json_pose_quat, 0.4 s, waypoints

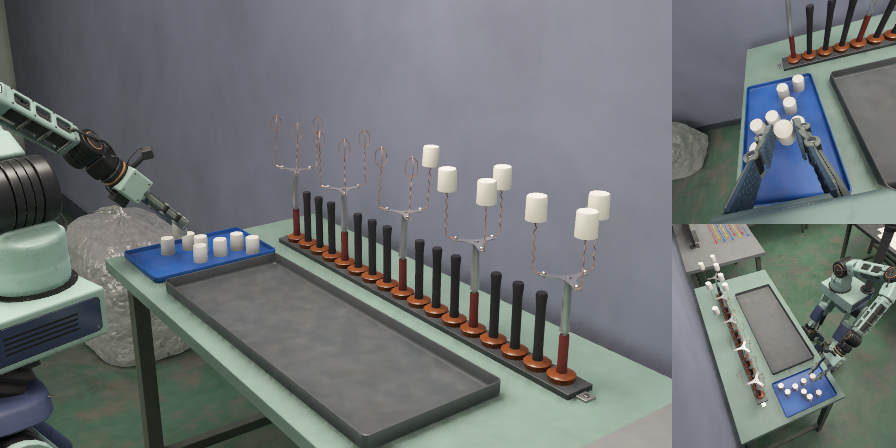R 558 340 112, 69 -13 -71, -17 -98 0, 32. Base. Camera -505 -1156 696, 70 64 -32, 67 -74 -2
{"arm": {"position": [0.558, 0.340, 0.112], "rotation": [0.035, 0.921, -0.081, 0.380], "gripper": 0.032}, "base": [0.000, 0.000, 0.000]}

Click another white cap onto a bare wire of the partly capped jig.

{"arm": {"position": [0.582, 0.222, 0.197], "rotation": [0.041, 0.921, -0.091, 0.377], "gripper": 0.000}}
